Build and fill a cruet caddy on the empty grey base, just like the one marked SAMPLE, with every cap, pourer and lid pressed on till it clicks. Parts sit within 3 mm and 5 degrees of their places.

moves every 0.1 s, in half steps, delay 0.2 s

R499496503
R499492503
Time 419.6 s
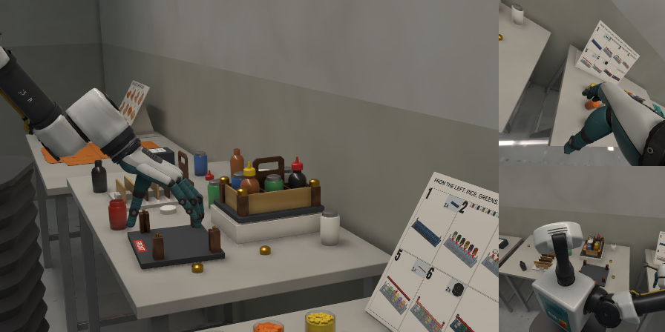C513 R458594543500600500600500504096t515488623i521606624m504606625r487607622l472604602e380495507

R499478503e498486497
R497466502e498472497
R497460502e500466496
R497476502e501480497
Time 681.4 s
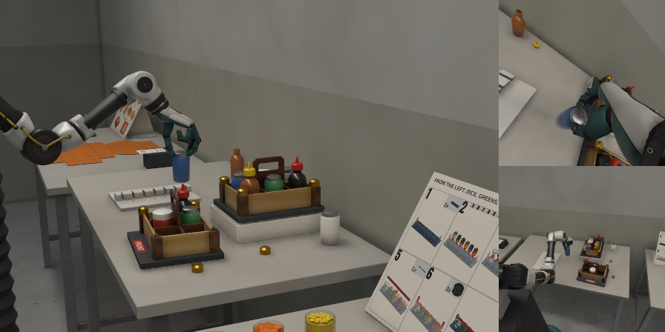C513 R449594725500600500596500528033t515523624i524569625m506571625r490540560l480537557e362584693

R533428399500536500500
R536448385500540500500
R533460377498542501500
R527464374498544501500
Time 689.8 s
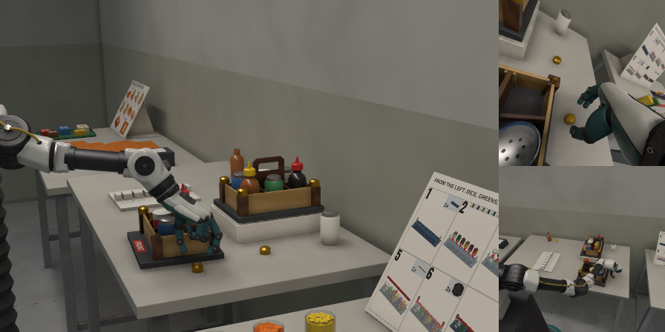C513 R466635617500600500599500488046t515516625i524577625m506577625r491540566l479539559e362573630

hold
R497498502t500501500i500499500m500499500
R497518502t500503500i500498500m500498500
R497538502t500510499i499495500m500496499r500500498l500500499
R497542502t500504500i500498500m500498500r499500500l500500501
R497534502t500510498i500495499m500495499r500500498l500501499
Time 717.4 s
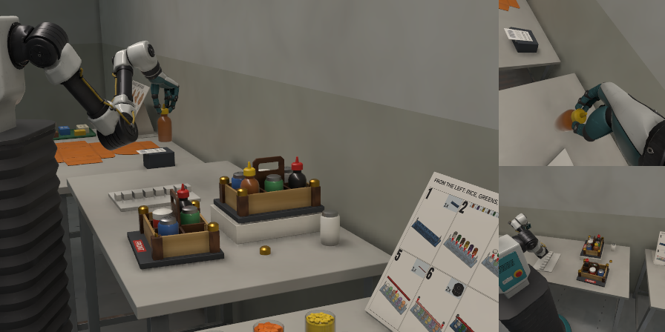C513 R425585831500600500560500580023t515525624i524563626m506564625r491540560l480537558e398589752

B499499500
B497499500
B496498500
B495498500
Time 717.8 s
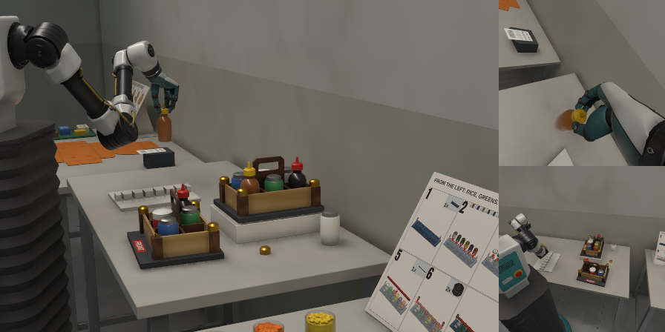C513 R425586831500600500560500580023t515525624i524563626m506564625r491540560l480537558e398589752

B493497500
B492497500
B492496500
B491496500
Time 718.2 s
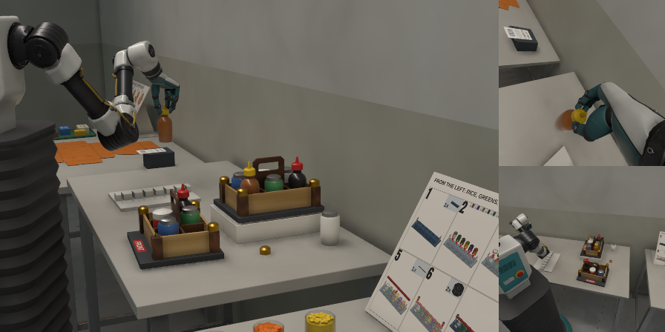C513 R425585827500600500560500580023t515525624i524563626m506564625r491540560l480537558e399589749

B491496500
B491496500
B491496500
B491496500
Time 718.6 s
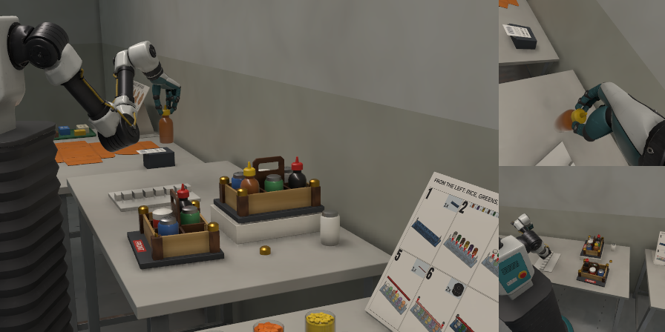C513 R427585823500600500560500580023t515525624i524563626m506564625r491540560l480537558e400589745

B491497500
B492497500
B493497500
B494497500
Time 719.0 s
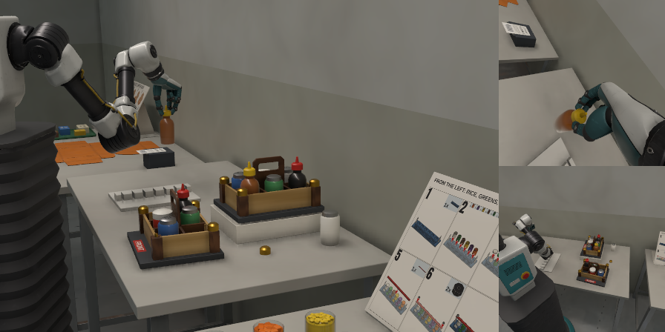C513 R428585819500600500560500580023t515525624i524562626m506564625r491540560l480537558e401589741

R497496499 B496498500
B497499500
hold
hold
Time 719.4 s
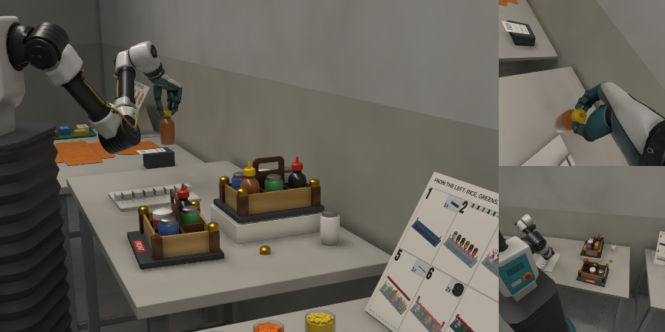C513 R429585817500600500560500580023t515525624i524563626m506564625r491540560l480537558e402590738

B499499500
B497499500
B496498500
B495498500
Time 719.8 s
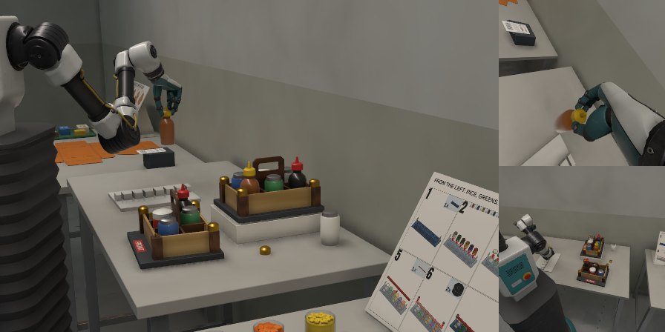C513 R428586817500600500560500580023t515525624i524562626m506564625r491540560l480537558e402589738

B494497500
B492497500
B492496500
B491496500
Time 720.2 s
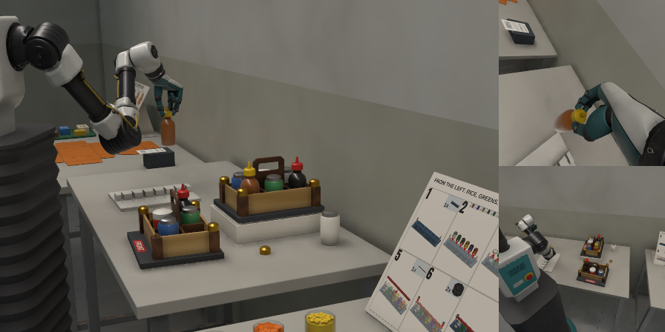C513 R429586814500600500560500580023t515525624i524562626m506564625r491540560l480537558e403589735

B491496500
B491496500
B491496500
B491496500
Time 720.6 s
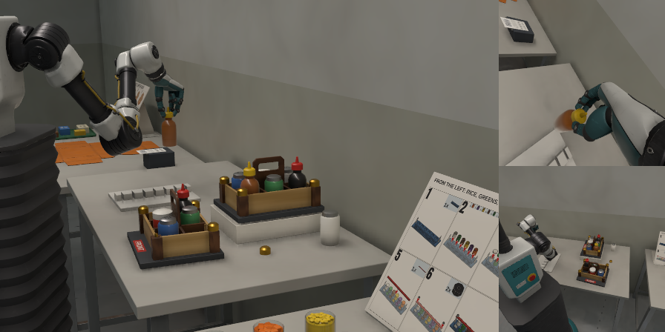C513 R431585809500600500560500580023t515525624i524562626m506564625r491540560l480537558e404589731

B491497500
B492497500
B493497500
B494497500
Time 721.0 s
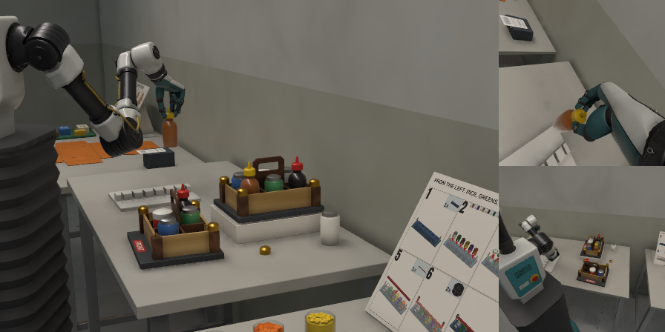C513 R432585805500600500560500580023t515525624i524562626m506564625r491540560l480537558e405590727

B496498500
B497499500
hold
B499500500
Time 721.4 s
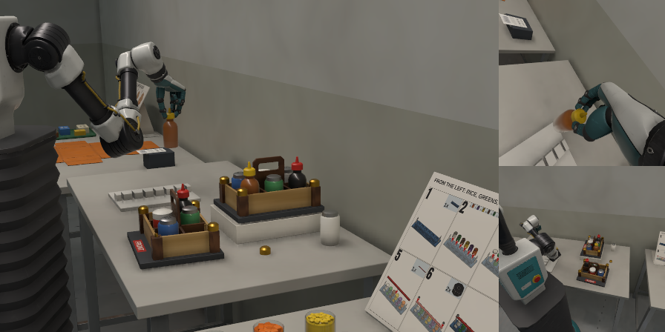C513 R433585803500600500560500580023t515525624i524562626m506564625r491540560l480537558e406590725

B499499500
B498499500
B496498500
B494498500
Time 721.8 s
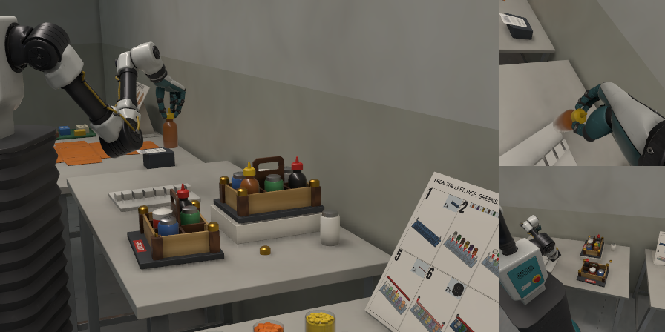C513 R432585803500600500560500580023t515525624i524562626m506564625r491540560l480537558e406589724

B493497500
B493497500
B492496500
B491496500
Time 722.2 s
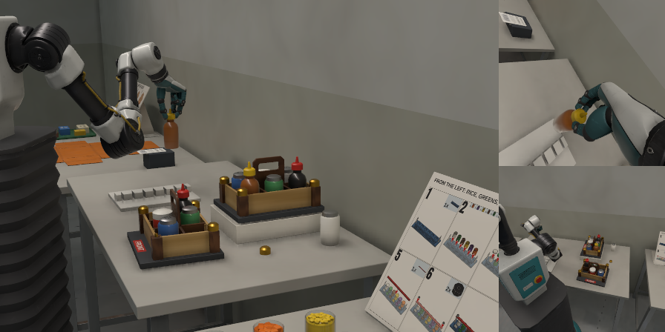C513 R433585799500600500560500580023t515525624i524562626m506564625r491540560l480537558e407590721

B491496500
B491496500
B491496500
B491496500
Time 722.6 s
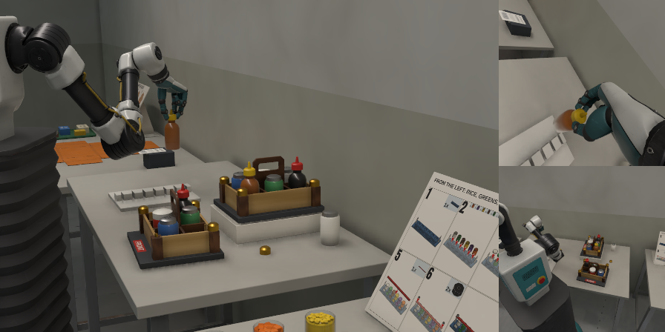C513 R435585796500600500560500580023t515525624i524562626m506564625r491540560l480537558e409589717

B491497500
B492497500
B494497499
B495498500
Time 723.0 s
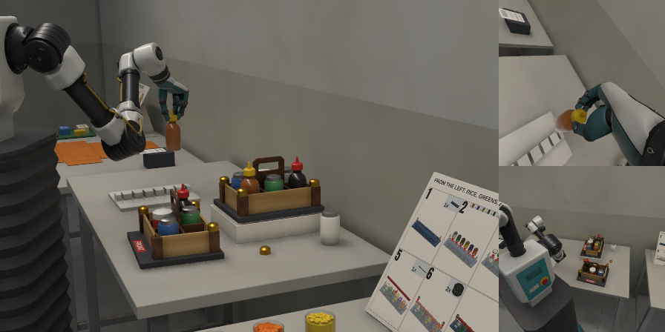C513 R436585792500600500560500580023t515525624i524562626m506564625r491540560l480537558e409590713

B496498500
hold
B499500500
B499500500
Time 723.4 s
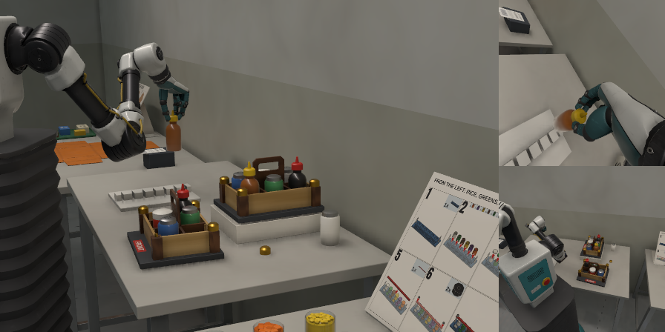C513 R437585790500600500560500580023t515525624i524562626m506564625r491540560l480537558e410590711

B498499500
B497498500
B495498500
B494498500
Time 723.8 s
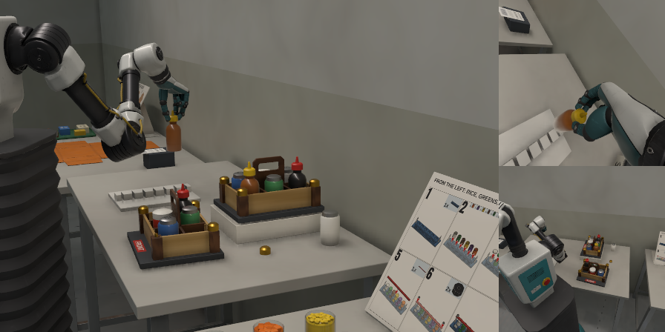C513 R437585789500600500560500580023t515525624i524562626m506564625r491540560l480537558e410589710

B493497500
B492496500
B491496500
B491496500
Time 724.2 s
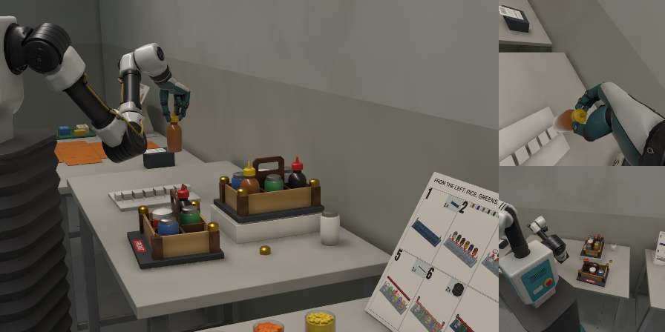C513 R438585786500600500560500580023t515525624i524562626m506564625r491540560l480537558e411590707

B491496500
B491496500
B491496500
B491497500
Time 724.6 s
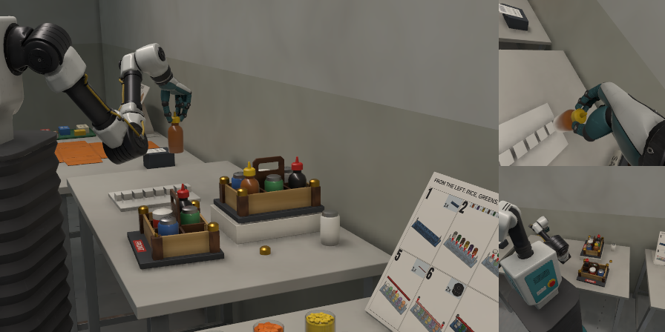C513 R439585782500600500560500580023t515525624i524562626m506564625r491540560l480537558e413589703

B492497500
B493497500
B494497500
B496498500
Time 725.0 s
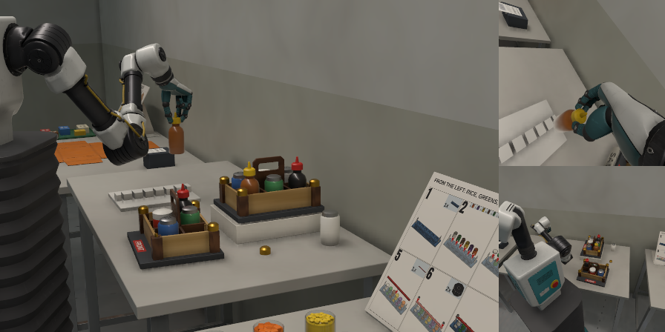C513 R440585778500600500560500580023t515525624i524562626m506564625r491540560l480537558e414590699

B497499500
hold
B499500500
B499499500
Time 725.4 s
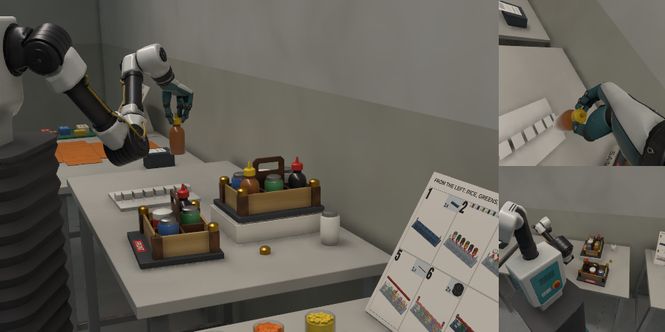C513 R440585776500600500560500580023t515525624i524562626m506564625r491540560l480537558e414590698

B497499500
B496498500
B495497500
B493497500
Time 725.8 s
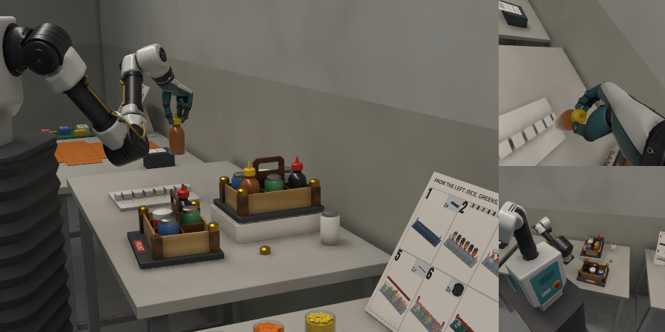C513 R441586776500600500560500580023t515525624i524562626m506564625r491540560l480537558e414589697

B492497500
B492497500
B491496500
B491496500
